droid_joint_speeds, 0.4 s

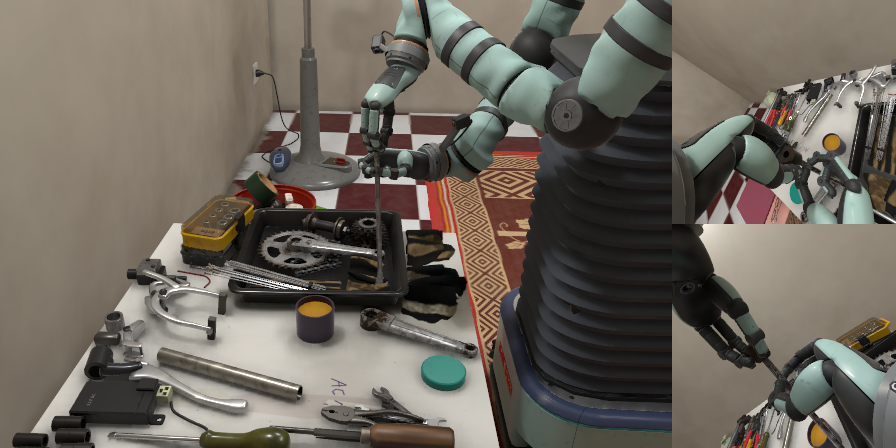R joints 32 12 -57 70 62 40 30, 492 80 604, 37 93 0, 93 -37 0, 0, tips 16 31 89, 16 45 92, 5 38 53. L joints 40 -2 -32 95 43 -165 162, 487 72 654, 0 0 -100, -50 -86 0, 11, tips 13 -24 104, 17 -52 106, 4 -45 104. Torso joints 117. Camera 483 937 969, 7 -88 -46, -100 -8 0

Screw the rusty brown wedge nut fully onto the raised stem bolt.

[0.00, 0.00, 0.00, -0.01, 0.00, 0.00, 0.01, 1.00, 0.000, 0.000, 0.000, 0.000, -0.004, -0.003, 0.000, 0.000, 0.000, 0.18, 0.85, -0.61, 0.52, 0.07, 1.14, -1.22, 1.00, 0.002, -0.008, -0.003, 0.000, 0.007, -0.003, -0.001, 0.003, -0.001, 0.001]
